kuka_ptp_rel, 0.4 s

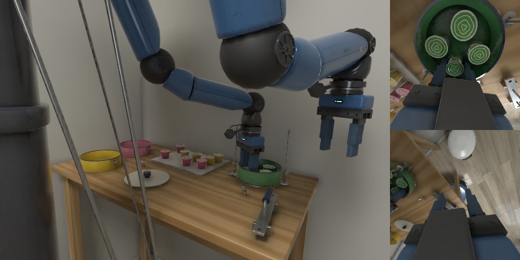R joints -6 12 92 0 -104 6, 509 -170 182, 0 0 -100, 0 -100 0, 50. L joints -15 15 63 0 -78 3, 497 102 41, 0 0 -100, -22 -98 0, 40. Torso joints 845. Base. Camera -47 -449 317, 51 84 -19, 86 -51 2

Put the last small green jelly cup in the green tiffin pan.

R: PTP_REL {A1 0.03, A2 0.05, A3 -0.10, A4 0.01, A5 0.03, A6 -0.03}
L: PTP_REL {A1 0.00, A2 0.11, A3 -0.27, A4 0.00, A5 0.14, A6 0.00}
L: GRIP(50.1)
